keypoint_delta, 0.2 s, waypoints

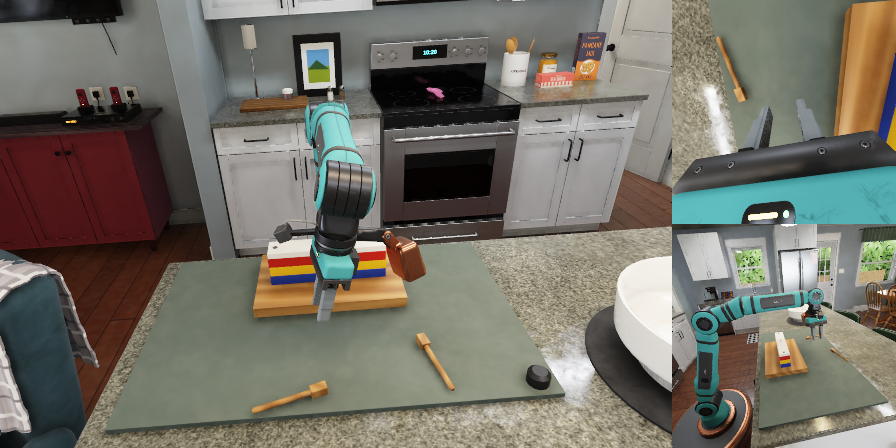R -52 491 598, -23 97 -5, -23 0 97, 35. Base. Camera 610, -3 48 88, 100 5 0

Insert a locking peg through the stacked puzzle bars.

R506530433486495494480494492 B500500500
